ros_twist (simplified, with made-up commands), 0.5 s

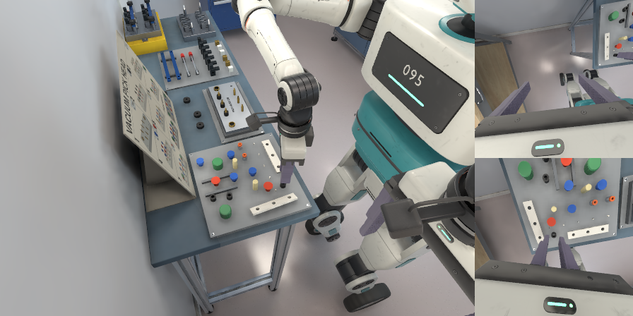R 348 -48 60, 0 0 -100, -34 -94 0, 26. L 339 275 249, 0 0 -100, 0 -100 0, 128. Base. Camera 568 323 653, -16 -60 -78, -95 30 -4

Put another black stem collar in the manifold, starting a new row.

right_twist: {linear: {x: 0.001, y: 0.000, z: -0.057}, angular: {x: 0.00, y: 0.00, z: 0.00}}
right_gripper: {position: 0.026}
left_twist: {linear: {x: 0.000, y: 0.000, z: 0.000}, angular: {x: 0.00, y: 0.00, z: 0.00}}
left_gripper: {position: 0.128}
cmd_vel: {linear: {x: 0.000, y: 0.000}, angular: {z: 0.000}}
